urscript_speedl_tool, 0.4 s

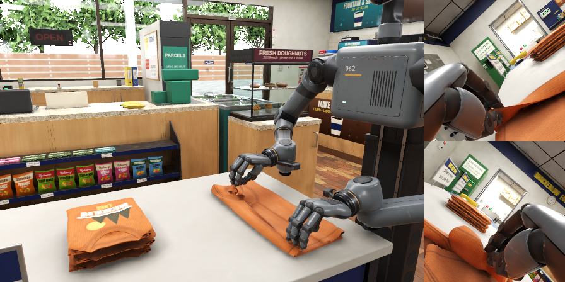R 86 369 901, -58 76 -30, -68 -65 -35, 0, tips 16 45 121, 24 56 125, 6 57 124, -13 51 121. L 194 388 611, -58 76 -30, 68 65 35, 0, tips 17 -44 121, 24 -58 125, 6 -56 124, -13 -51 121. Base. Camera 1221, 0 24 97, 100 0 0

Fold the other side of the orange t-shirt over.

speedl(in_tool([0.001, -0.038, -0.015, -0.04, 0.01, 0.01]), a=5) # right
rq_move(255) # right
set_thumb([0.000, 0.000, 0.000]) # right
set_index([0.000, 0.000, 0.000]) # right
set_middle([0.000, 0.000, 0.000]) # right
set_ring([0.000, 0.000, 0.000]) # right
speedl(in_tool([0.000, 0.020, -0.010, 0.04, -0.01, 0.01]), a=5) # left
rq_move(255) # left
set_thumb([0.000, 0.000, 0.000]) # left
set_index([0.000, 0.000, 0.000]) # left
set_middle([0.000, 0.000, 0.000]) # left
set_ring([0.000, 0.000, 0.000]) # left
set_base([0.000, 0.000, 0.000])
